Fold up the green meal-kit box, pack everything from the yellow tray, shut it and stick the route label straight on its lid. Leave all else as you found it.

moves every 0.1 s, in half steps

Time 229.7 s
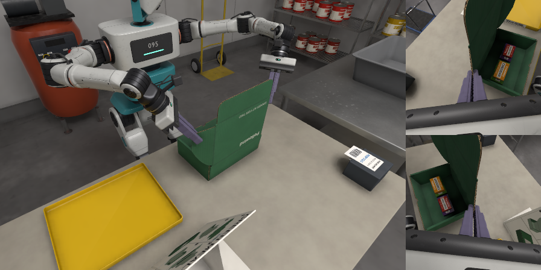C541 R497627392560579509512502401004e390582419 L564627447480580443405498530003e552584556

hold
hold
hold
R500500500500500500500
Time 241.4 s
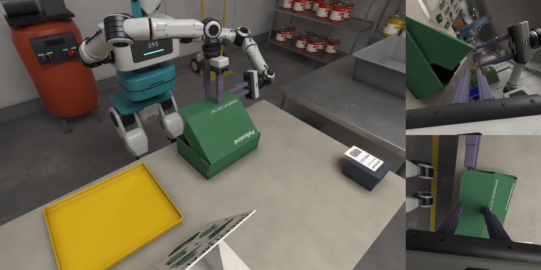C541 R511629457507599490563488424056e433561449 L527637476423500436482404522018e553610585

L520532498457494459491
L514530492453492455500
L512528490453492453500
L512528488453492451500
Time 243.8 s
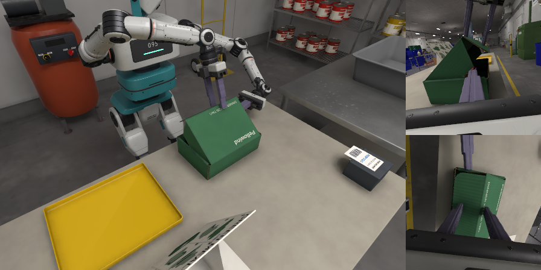C541 R516637455524593471558462428056e431558450 L535656471435498424424501565000e550624582

R506530492482500486500
R508530488490500494500
R512530484498500500500
R514530480506500506500
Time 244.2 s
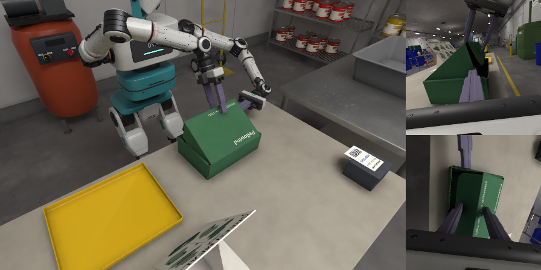C541 R518643453528590466557456430056e432558451 L535656471435498424424501565000e550624582

R514524482508500508500
R508514488
hold
hold
hold
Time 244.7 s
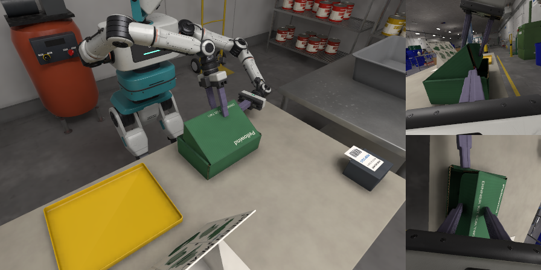C541 R519645451525592469558460429056e434562449 L535656471435498424424501565000e550624582

R502516496498500498500
R502526496496500498500
R500530496490502494500e508496514
R498528500486502492500e506486520
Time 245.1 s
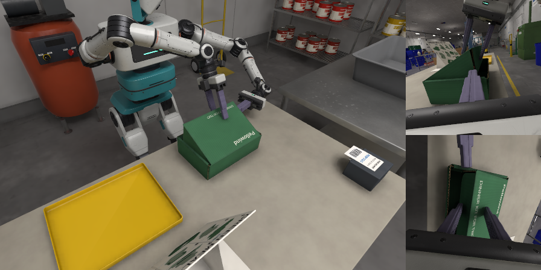C541 R519649452528590466556456430057e434561450 L535656471435498424424501565000e550624582

R496524504486500490500
R496522504488500490505
R494516506500500502500
R490508510514500514523
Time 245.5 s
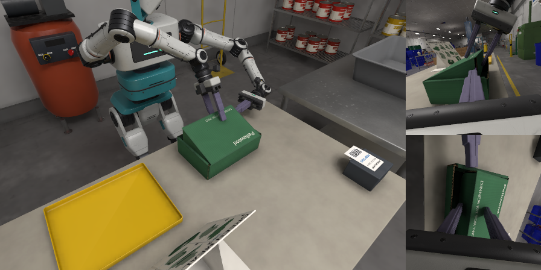C541 R517653453533585460554448434061e435559453 L535656471435498424424501565000e550624582

R488506514522500518500
R486508518520500516504
R488510518516500514500
R488514516514500512500
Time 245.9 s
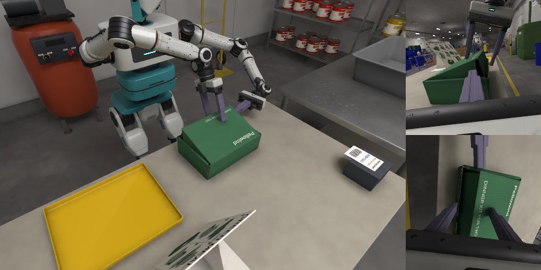C541 R515654456522593472559464427085e435563449 L535656471435498424424501565000e550624582

R492520512510500508500
R494526508 L500514500
R498528506 L504502504
R498526504 L510488508
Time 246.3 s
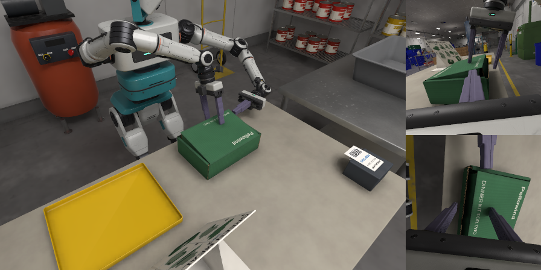C541 R513658458519595476560469426085e436566449 L535656471435498424424500565000e550624583

R498524502 L522472516
R500524502 L528466523
R500522500 L518478514
R500518500 L506492504
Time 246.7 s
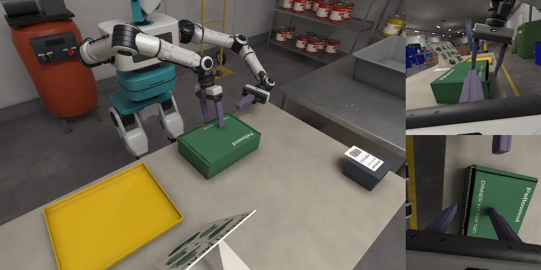C541 R513663458519595476560469426085e437568448 L540651475435500424424500565000e550620586

R500512500
R500506500
R496488504
R492466510
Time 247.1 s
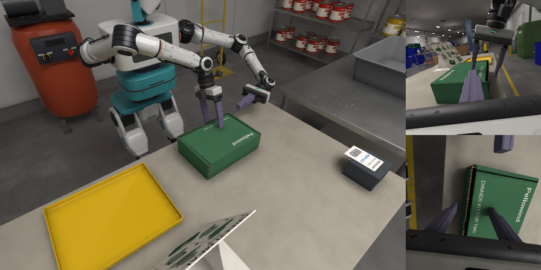C541 R513663459519595476560469426085e437568449 L540651475435500424424500565000e550620586

R490436514e480462506 L500500500
R488426518e476456508
R490452512e484472504
Re494492500
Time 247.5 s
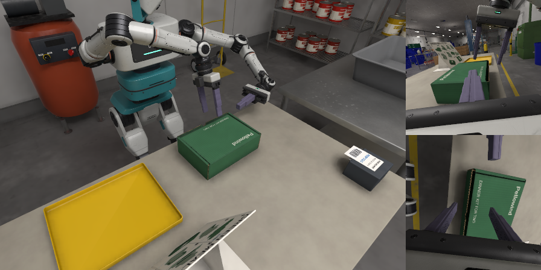C541 R510650462519595476560469426085e433560450 L540650475435500424424500565000e550620586

hold
hold
R498492488506524494486 L544490503506490478514
R494484476512548488472 L588480508515478458510
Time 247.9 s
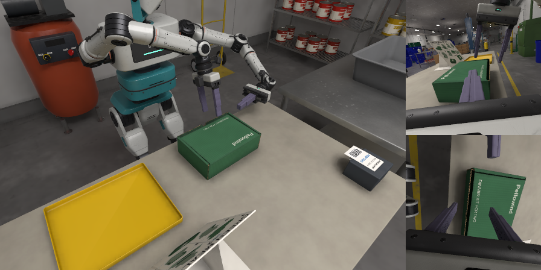C541 R510650461519595476558470424085e432560449 L541651475435502424424501565000e550618588

R493482472514556488500 L604474510517474450500
R490484474514558488460 L604476510517476450515
R493484472514556488460 L606476510517474450500
R492484474514556488467e482486496 L604476512517474450510e496458524
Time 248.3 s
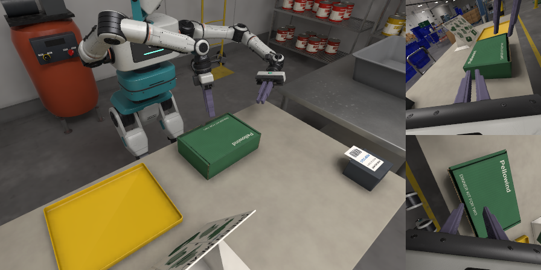C541 R508645454518596479512477403043e428558447 L567644477462536415417528549015e550607595

R492482474514556488500 L606480514517474450500
R492482474514556488486 L608486514517474450505
R493482472512556488500 L610496514517474450500
R492482474512556488485 L610504514517474450505
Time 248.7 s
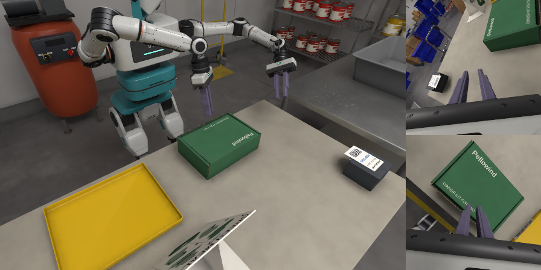C541 R507641448519597482467488406015e424555445 L591641480497555417424553538025e550601598

R492484474514556488500 L608514516517472450500
R494484474514552488500 L608520518517472450505
R496490484508532494500 L608520518517474448500
L608520518517474450505
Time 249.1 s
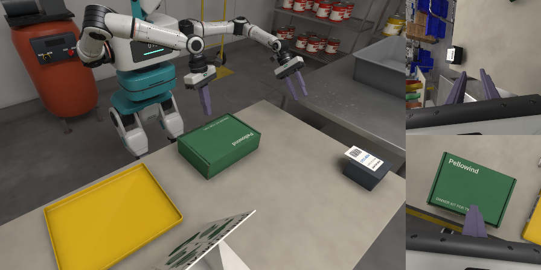C541 R505638443520597484435500424000e420554444 L615644484535559427442575533035e550600596

L604518518517474452500e513496470
L596514518517476454500
R500500500 L562508511511484468500
L522508504
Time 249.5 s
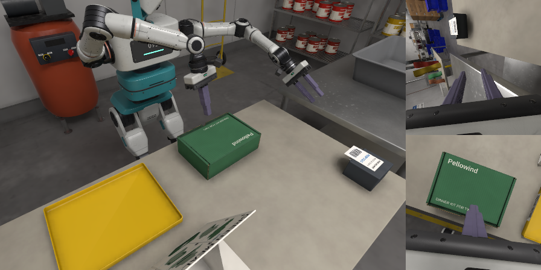C541 R505638443519597484435500424000e420554444 L634646487563550441463586534040e552601590

hold
hold
L500502500
hold
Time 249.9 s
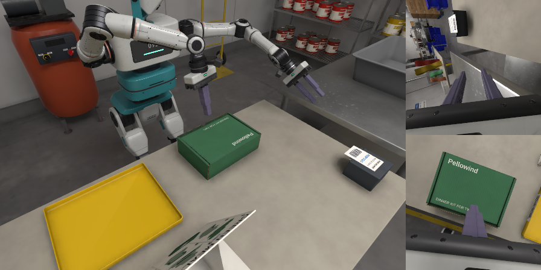C541 R505638444519597484435500424000e420554444 L635647488564550442463587534040e552601590

B503500497
B514500486
B529499471
L500506492 B541498459
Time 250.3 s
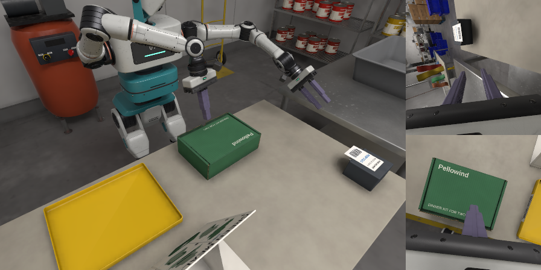C541 R504638432518597482431500428000e420554440 L636647468560550438465587536040e558601579

R500504494 B546498455
L500500498 B542499459
B529499470
B512500486
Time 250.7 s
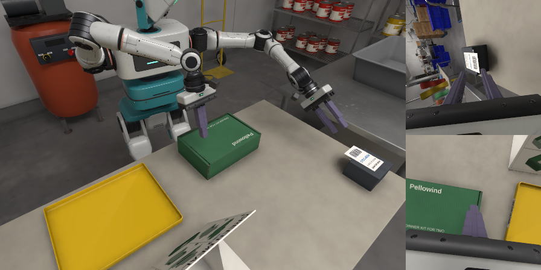C541 R501639409516597481423500436000e417554426 L636648430553551432469586540040e572601547

R500496506 L500494508
hold
hold
hold
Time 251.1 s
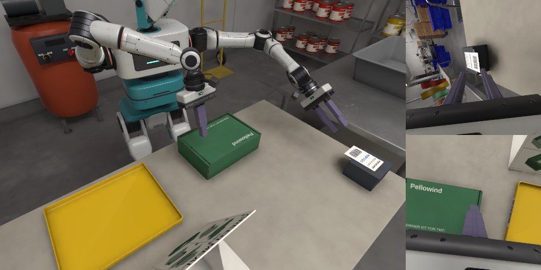C541 R501638411516597481423500436000e417554426 L636647432553550432469587540040e572601547

hold
hold
hold
L510520484494500494495
L519540470486500490490
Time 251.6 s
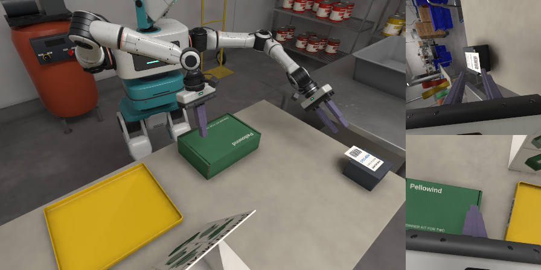C541 R501638411516597480423500436000e417554426 L637648431554548431471588538040e572602545

L519550466484500490500
L519544466486500490487
L519538466488500490500
L521532468492498494500e487558464
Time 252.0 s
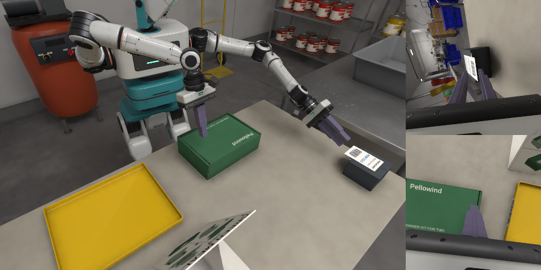C541 R501638411516597480423500436000e417554426 L641657424557537427477593529027e571614538

L523524470e489542456
L523514472500500498494e491522456
L516502478500500498500
L512494486
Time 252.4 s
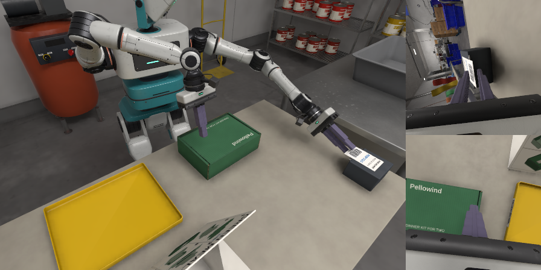C541 R501638411516597481423500436000e417554426 L646662417558534426479594527021e569619529

hold
hold
hold
L500498500500500500479
hold
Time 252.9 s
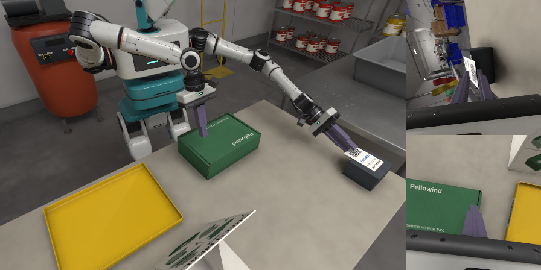C541 R501638411516597481423500436000e417554426 L647661416558534426479594527021e569619528

hold
hold
hold
hold
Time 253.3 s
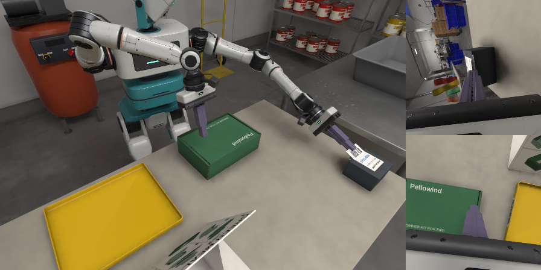C541 R501638411516597481423500436000e417554426 L647660416558534426479594527000e569618528

hold
hold
R483500460500508500500 L500496502
R463500419500514500500 L500484502e504492504
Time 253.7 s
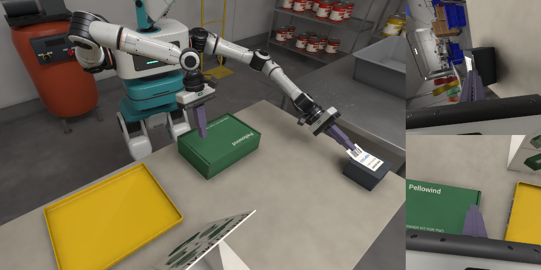C541 R500638407516597480422500438000e416554425 L647660416558534426479594527000e569618528

R456500405500516500500 L500472500
R456496407500518500500 L502468498
R458498407500518500500 L504468496
R462500413498516500500 L504464494
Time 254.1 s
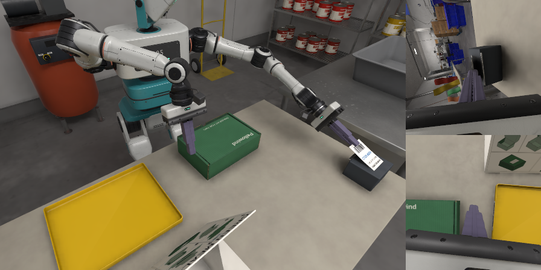C541 R491638389513597479415500447000e410558419 L647654416558534426479594527000e570614528

R475500448 L504456494
L504452496
L504450496
L496450496
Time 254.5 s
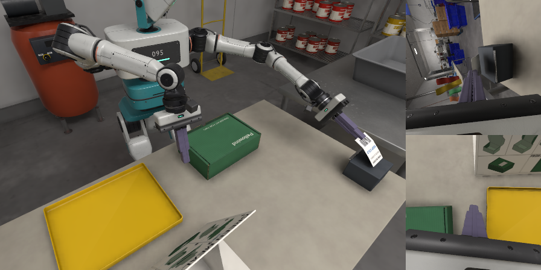C541 R487638380512597477412500452000e408559418 L648643414558534426479594527000e571608528

L456466493500502502500
L414482492
L398488494500502500500
L396488494502504500500e501502532
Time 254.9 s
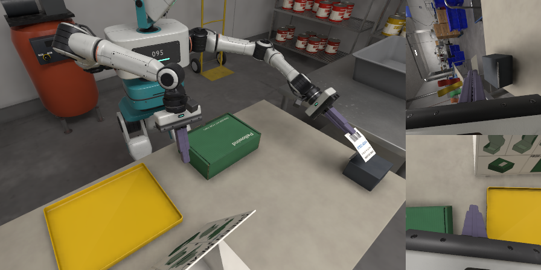C541 R487638380512597477412500452000e408559418 L632637413557535425479594528000e572609535

L394490492502504500500e502494520
L394492492500504500500
L396492492500504502500
L396492492502504502500
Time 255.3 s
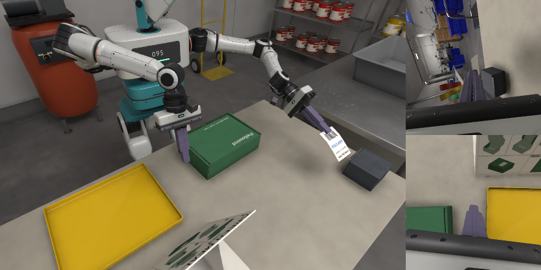C541 R487638380512597477412500452000e408559418 L612635412555535424479594529000e572608538

L392492492502504502500
L394492492502504500500
L396494492502504500500
L394496492500504502500e499492468
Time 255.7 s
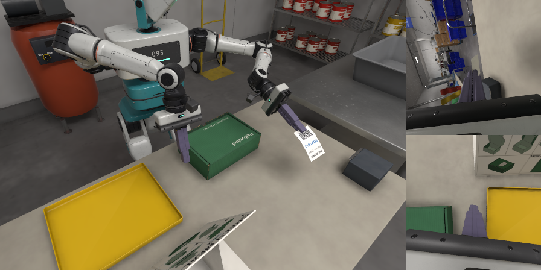C541 R487638380512597477412500452000e408559418 L588633411552537423480593531000e571610534

L394498492500504502500
L394498492502504500500
L394504492
L396504492502504502500
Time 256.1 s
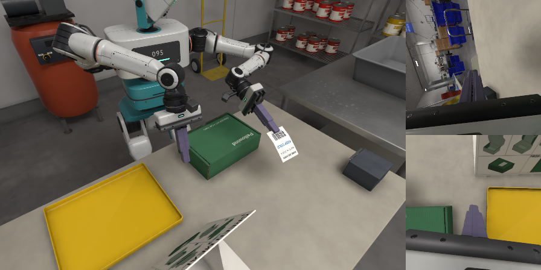C541 R487638380512597477412500452000e408559418 L561633409550538422480593532000e570610524

L396504494e483492434
L396504494502504502500e477480426
L394504492e471488421
L394506492502504500500e463496419
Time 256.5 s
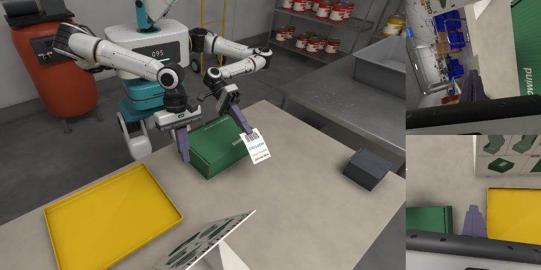C541 R487638380512597477412500452000e408559418 L538634408547539421480592534000e565608508

L394506494502504500500e456488417
L394506494502504502500e448464415
L394504492e442444415
Re502500500 L404504494502502500500e435446425
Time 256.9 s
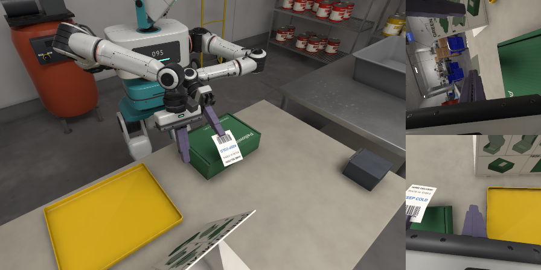C541 R487638380512597477412500452000e408559418 L514635406545540420480592535000e553601489

L442502497502502500500e459466457
Re500498502
hold
hold
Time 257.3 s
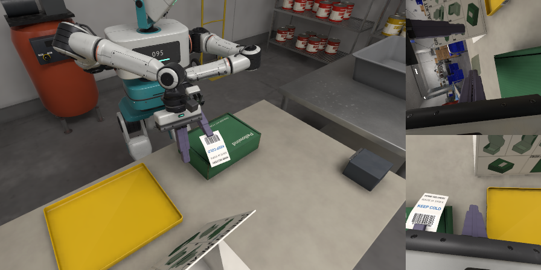C541 R487637380512597477413500452000e408559419 L507635406544540420481591535000e547596483

hold
hold
B495500505
B484500519
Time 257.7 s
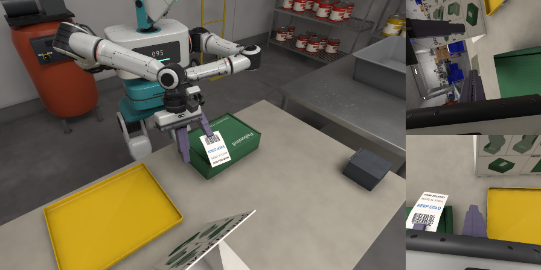C541 R487638380512597477413500451000e409559419 L507635406544541420480591536000e547597484

B469499536
R502496506 B459498549
L500498506 B457498551
B463499544
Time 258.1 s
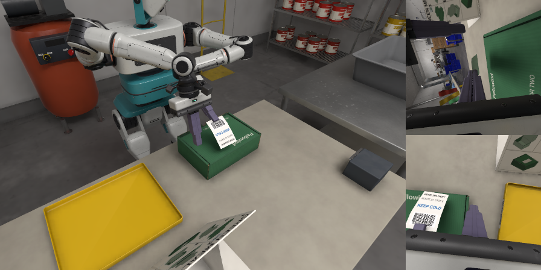C541 R497638403515597479420500440000e414559430 L513635431555541427476591533000e543597514

L500502498 B476499528
R500502496 B491499510
R498504494 L498502492
L500502494
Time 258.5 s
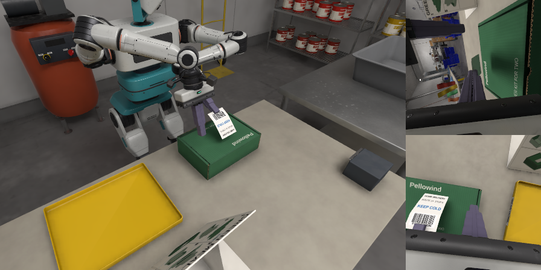C541 R499638411516597480423499436000e415559435 L514635440558541430474591531000e540597524

hold
hold
hold
L500512500498500498500e496492496
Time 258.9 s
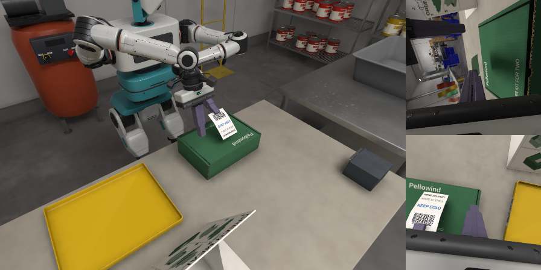C541 R500638411516597480423500436000e415559434 L514635440558541430474591531000e540597524

L500524500496500496500e494484492
L502526500496502496500e494484494
L502526502496502498500e496484496
L500528502496502498500e490484490
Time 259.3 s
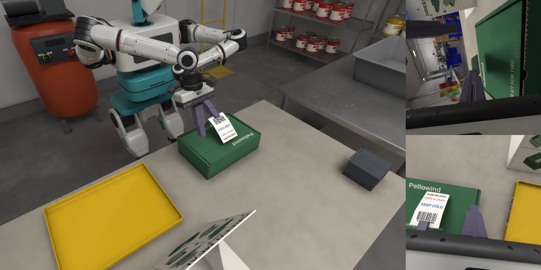C541 R499638411516597480423500436000e415559434 L514640440559537428477593529000e538593522

R506502502500500500514 L500526502494500496500e488486486
R538518517500500500509 L498524506494500496500e488498486
R573534531500502500518 L494524508494500496500e484506482
R587540538 L494524510496500496500e484500482
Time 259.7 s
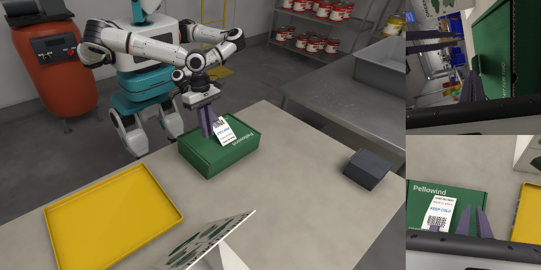C541 R508642414516597480423500436014e424563437 L514646441560531426480595524000e535592519

R585542538500502500508 L492524510496500496500e478492478
R577550537 L492528510496500496500e467484469
R565560537 L494530508494500496500e461484465
R542558525 L496530506e470494473
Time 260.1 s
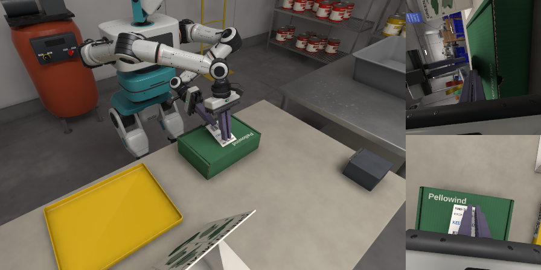C541 R525653423515597480422499437008e441575446 L512653443560526425483597520000e529590512

R520546512e514538500 L496526506e480506486
R508526504 L496516504
R502508500500500498500
hold
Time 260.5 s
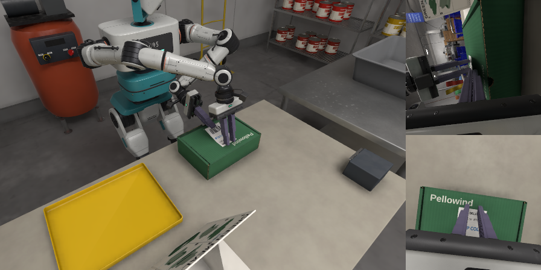C541 R527659425516597480422500437022e443580446 L512656444561526425484597520000e526591510

hold
hold
hold
L498500500500500500514
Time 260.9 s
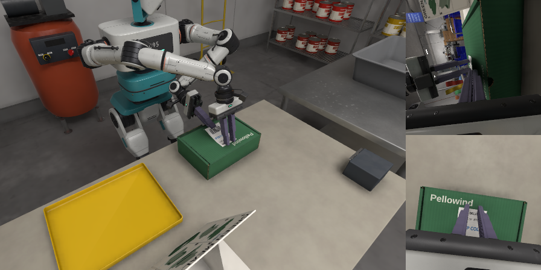C541 R527659425516597480422500437022e443580446 L512656444561526425484597520000e526591510

L498500500500500500512
hold
hold
hold
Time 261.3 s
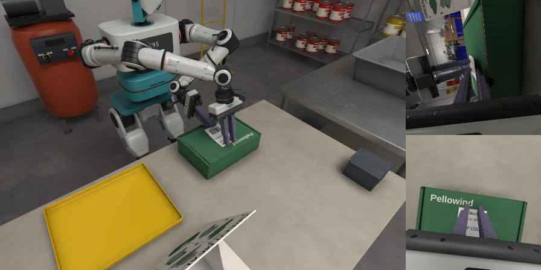C541 R527659425516597480422500437022e443580446 L512656444561525425484597520012e526591510

hold
L496500506e498488498
L488496516502500502500e486476492
L484494522506500506500e486474496
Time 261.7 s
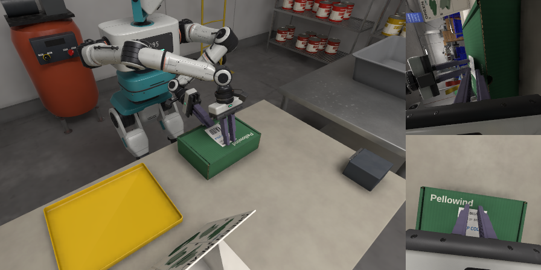C541 R527659425516597480422500437022e443580446 L509655447560527425483596521012e525588509

L484494520512500508500e500474506
L505494528512500508500e524474524
L539492545508500506500e541470545
L559498545
